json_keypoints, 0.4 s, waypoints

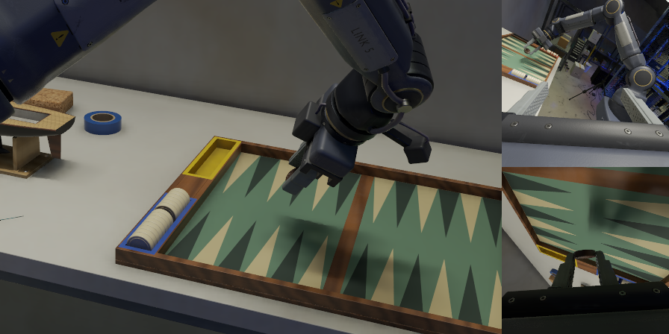R 546 -471 83, 45 41 -79, -88 8 -46, 31. L 403 49 273, -25 -97 -7, -88 20 43, 110. Camera -304 -487 481, 90 8 -42, 12 -99 8
{"right": {"points": [491.9, -519.8, 178.2, 568.6, -473.2, 94.5, 523.4, -468.8, 71.1]}, "left": {"points": [433.2, 164.9, 280.9, 345.8, 62.0, 300.5, 460.2, 36.2, 244.5]}}

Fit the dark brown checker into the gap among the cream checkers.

{"right": {"points": [473.6, -432.7, 198.5, 543.0, -393.6, 105.6, 505.4, -412.2, 82.1]}, "left": {"points": [433.0, 165.2, 281.0, 345.7, 62.2, 300.5, 460.2, 36.5, 244.6]}}
